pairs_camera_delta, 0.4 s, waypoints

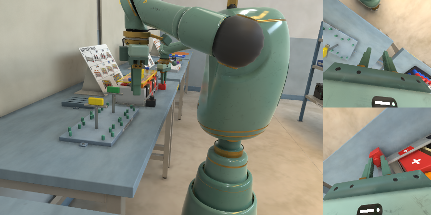R 11 -173 1683, -5 95 30, -48 24 -84, 21. L -71 -52 691, -5 95 31, 21 32 -93, 34. Base. Camera 397, 5 -95 -30

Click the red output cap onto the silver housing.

R: position x=-1 y=+0 z=-2 rotation rx=-0.3 ry=-0.1 rz=+0.1 grip=+14 | L: position x=+0 y=+0 z=+0 | base forward=+0 left=+0 turn_left=+0.0
